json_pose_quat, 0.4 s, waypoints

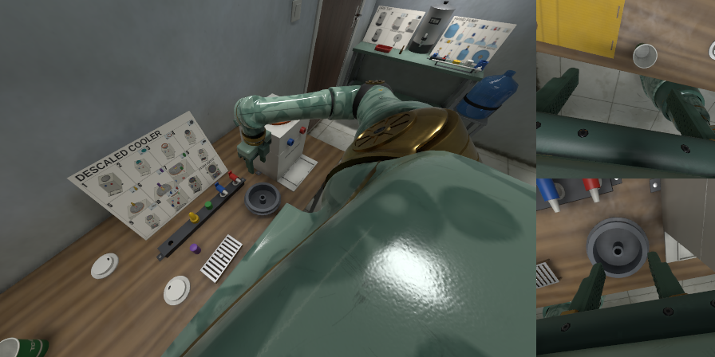R 372 -364 195, 1 -3 -100, 0 -100 3, 54. L 301 415 347, 1 0 -100, 0 -100 0, 110. Base. Camera 90 -58 670, 36 -47 -80, -79 -61 0
{"right": {"position": [0.372, -0.364, 0.195], "rotation": [0.017, 1.000, 0.001, 0.005], "gripper": 0.054}, "left": {"position": [0.301, 0.415, 0.347], "rotation": [0.001, 1.000, 0.000, 0.004], "gripper": 0.110}, "base": [0.000, 0.000, 0.000]}

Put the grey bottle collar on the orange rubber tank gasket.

{"right": {"position": [0.332, -0.342, 0.061], "rotation": [0.004, 1.000, -0.008, 0.004]}}
